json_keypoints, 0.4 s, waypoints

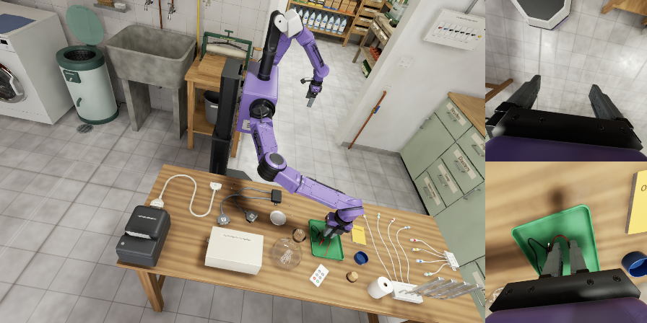R 448 -613 865, 0 0 -100, 99 -11 0, 18. L 391 274 965, 0 0 -100, 0 100 0, 94. Base. Camera -19 -1170 1790, 4 69 -72, 98 11 16
{"right": {"points": [448.0, -613.2, 985.5, 428.9, -611.3, 865.5, 466.9, -615.5, 865.4]}, "left": {"points": [390.8, 273.8, 1085.0, 390.8, 330.9, 965.0, 390.8, 216.9, 964.9]}, "base": [0.0, 0.0, 0.000]}

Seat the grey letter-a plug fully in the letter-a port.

{"right": {"points": [448.2, -613.3, 994.0, 429.0, -611.4, 874.1, 467.0, -615.7, 874.0]}, "left": {"points": [390.8, 273.9, 1084.9, 390.8, 330.9, 965.0, 390.8, 216.9, 964.9]}, "base": [0.1, 0.0, 0.000]}
